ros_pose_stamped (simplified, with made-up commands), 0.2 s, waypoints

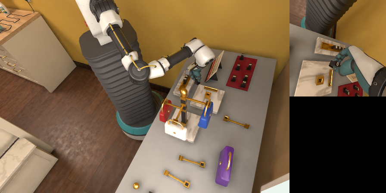R 350 -460 135, 20 -22 -96, -19 95 -26, 11, tips 15 34 124, 24 60 126, 7 61 125, -10 42 56, -22 42 51. Base. Camera -46 -1030 930, 8 61 -79, 91 -36 -19
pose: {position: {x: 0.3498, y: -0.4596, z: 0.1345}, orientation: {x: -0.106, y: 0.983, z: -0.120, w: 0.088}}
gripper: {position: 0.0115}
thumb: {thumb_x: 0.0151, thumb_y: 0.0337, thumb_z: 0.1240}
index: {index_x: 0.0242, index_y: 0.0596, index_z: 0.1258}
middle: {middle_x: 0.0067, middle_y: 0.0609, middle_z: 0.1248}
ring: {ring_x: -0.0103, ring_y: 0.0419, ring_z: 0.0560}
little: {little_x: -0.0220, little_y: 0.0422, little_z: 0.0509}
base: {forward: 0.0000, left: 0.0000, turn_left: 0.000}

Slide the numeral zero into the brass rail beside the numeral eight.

pose: {position: {x: 0.3229, y: -0.4446, z: 0.1207}, orientation: {x: -0.193, y: 0.972, z: -0.098, w: 0.094}}
gripper: {position: 0.0000}
thumb: {thumb_x: 0.0169, thumb_y: 0.0478, thumb_z: 0.1197}
index: {index_x: 0.0228, index_y: 0.0512, index_z: 0.1228}
middle: {middle_x: 0.0062, middle_y: 0.0543, middle_z: 0.1221}
ring: {ring_x: -0.0105, ring_y: 0.0421, ring_z: 0.0559}
little: {little_x: -0.0216, little_y: 0.0422, little_z: 0.0508}
base: {forward: -0.0002, left: 0.0001, turn_left: 0.000}
